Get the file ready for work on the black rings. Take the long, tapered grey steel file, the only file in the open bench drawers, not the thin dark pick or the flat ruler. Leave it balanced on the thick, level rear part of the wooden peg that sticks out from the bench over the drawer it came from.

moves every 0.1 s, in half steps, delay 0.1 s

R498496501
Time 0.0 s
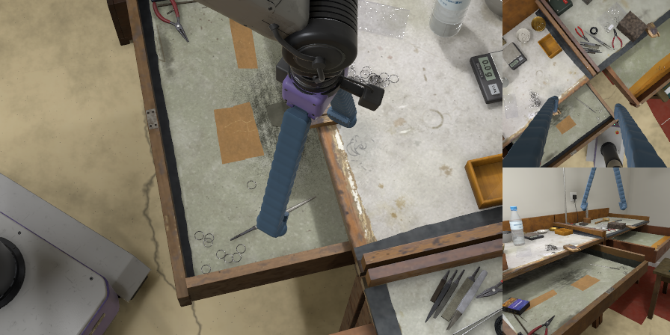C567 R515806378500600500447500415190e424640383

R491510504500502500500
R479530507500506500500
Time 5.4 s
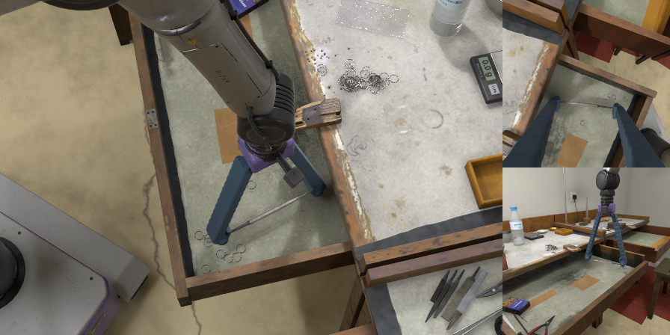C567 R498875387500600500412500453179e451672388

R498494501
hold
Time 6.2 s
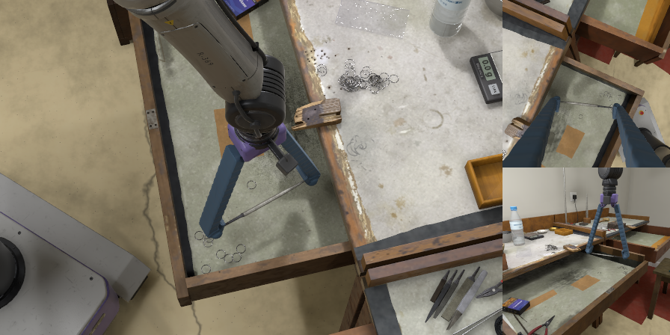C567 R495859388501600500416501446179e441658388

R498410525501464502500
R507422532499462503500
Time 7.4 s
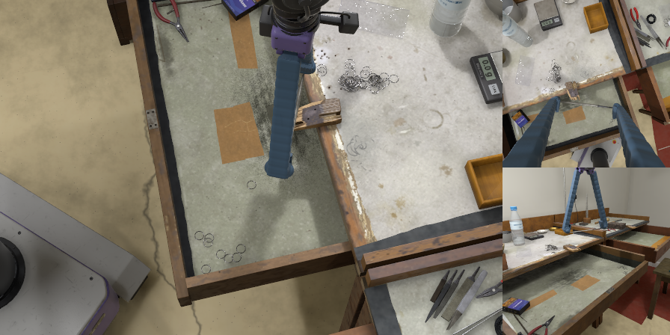C567 R512827416500600499486499401179e432650404

R552506556502464499500
R554528555502462499500
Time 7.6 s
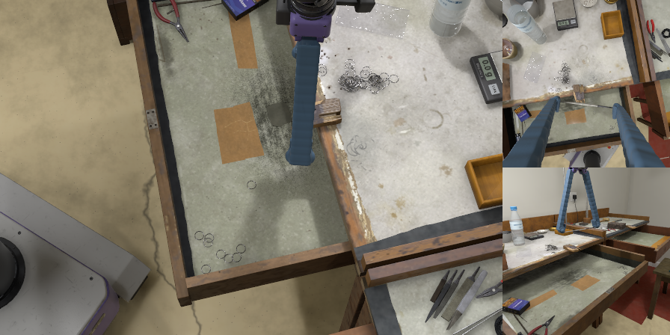C567 R518828422499600499500499400179e436654407

R549550549501464497500
R534566533501472497500
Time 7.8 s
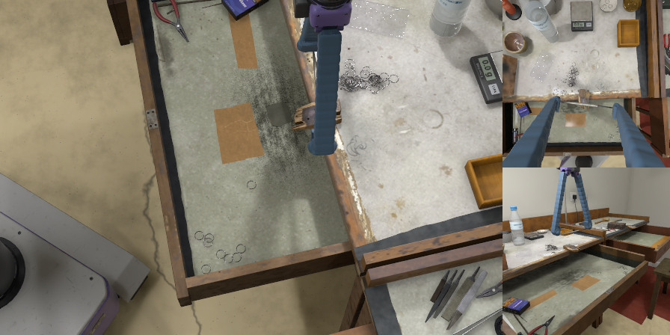C567 R522832426498600499511499401179e438658409

R518568516503482497500
R506558504
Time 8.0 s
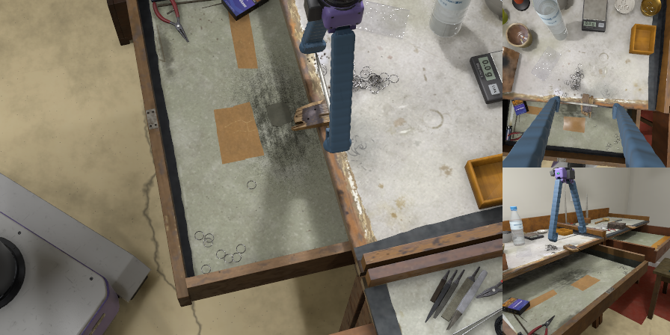C567 R525839429498600499520499402179e443665412

R502542499
R500524500
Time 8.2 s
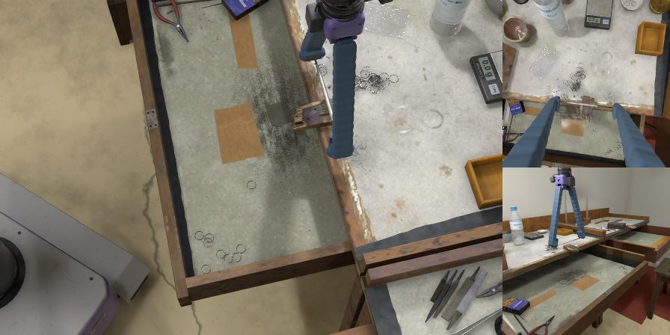C567 R526846429499600500522500402179e446669412

R498514501
R498508501
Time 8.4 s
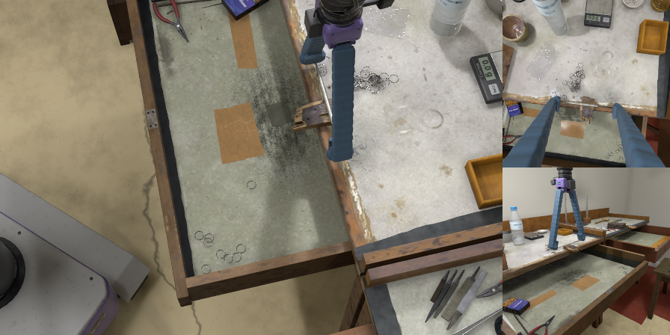C567 R526848429499600500522500402179e447670412

R498506501499500498500
hold
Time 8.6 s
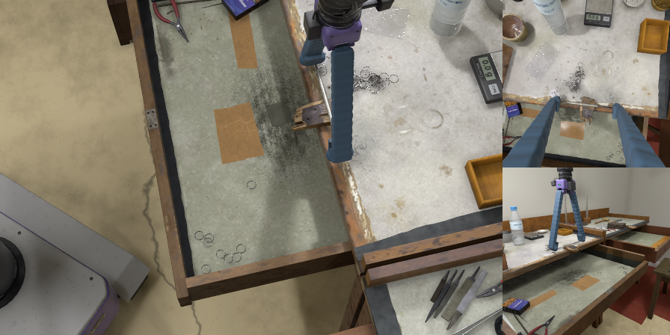C567 R526849429500600500522500402179e447671412

hold
hold
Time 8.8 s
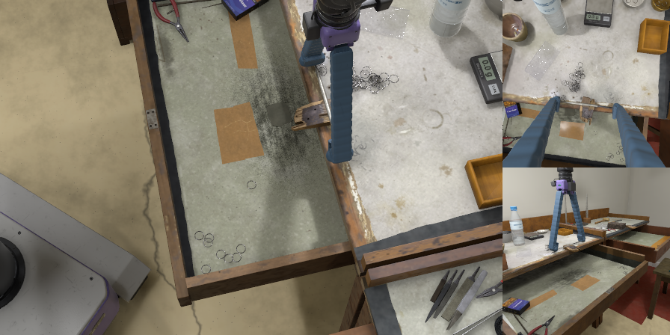C567 R526849429500600500522500402179e447671413

R498498501500500500511
hold
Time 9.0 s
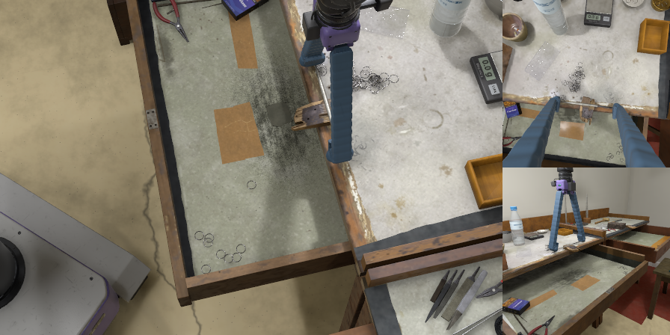C567 R526850429500600500522500402179e447671413

hold
hold
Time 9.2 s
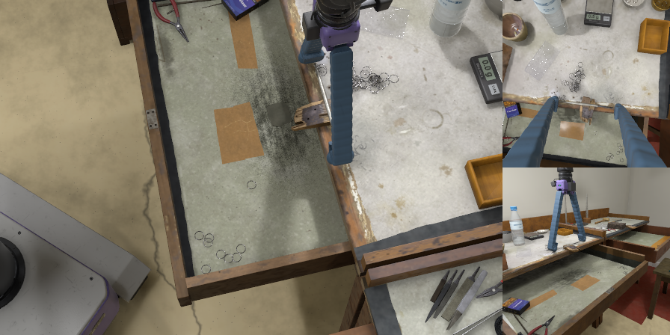C567 R526850429500600500522500402190e447671413

R500490500
R498480501
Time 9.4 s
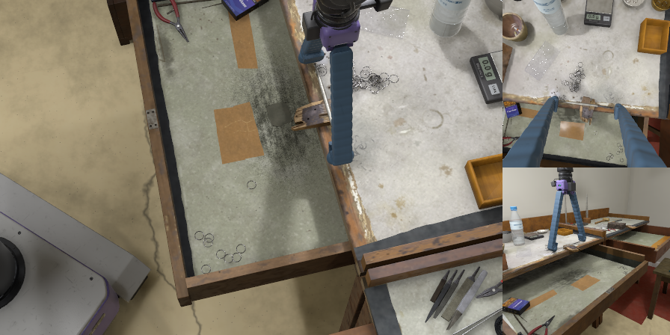C567 R526849429500600500522500402190e447671413

R495464498
R488446498
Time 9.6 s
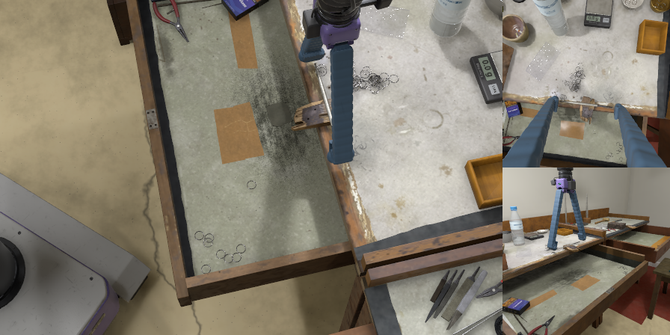C567 R526847429500600500522500402190e447670413

R481430495
R467422494
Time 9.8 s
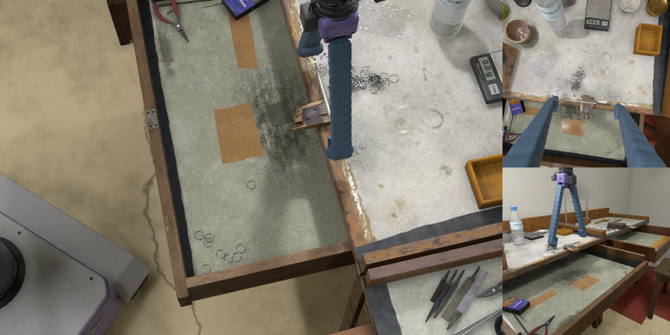C567 R525841429501600500522500402190e444666412

R457424492
R454432489
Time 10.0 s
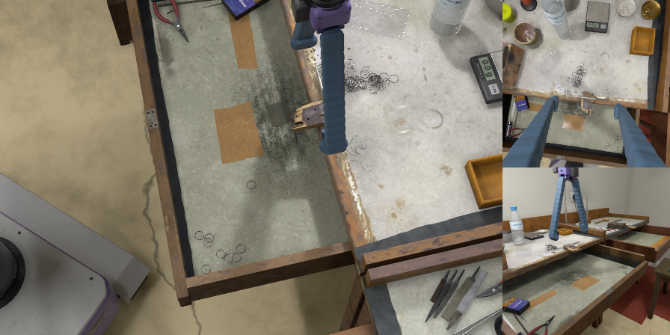C567 R521833428501600500522500402190e439660411

R456446488
R461458491
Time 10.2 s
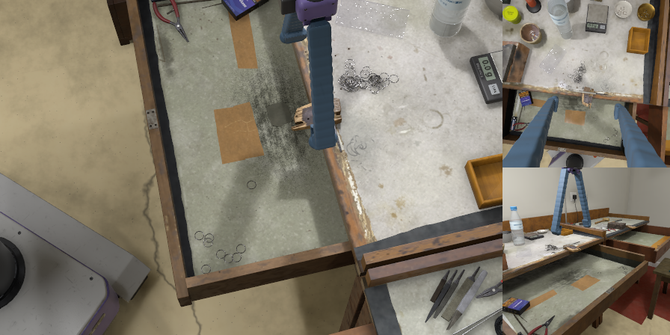C567 R516826427502600500522500402190e434653410

R472472495
hold
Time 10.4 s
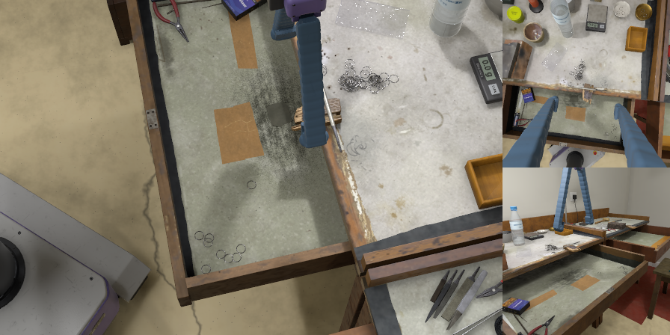C567 R512823426501600500522500402190e430648409

hold
hold
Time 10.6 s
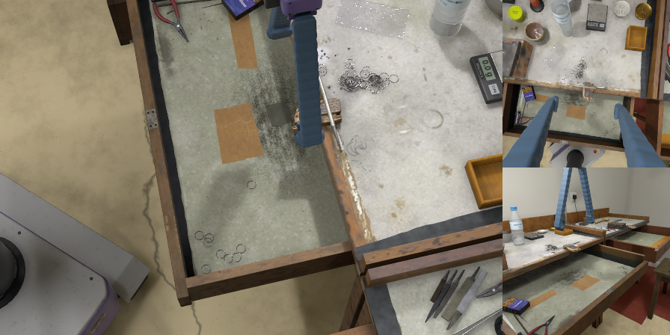C567 R511822426501600500522500402190e429647409

hold
hold
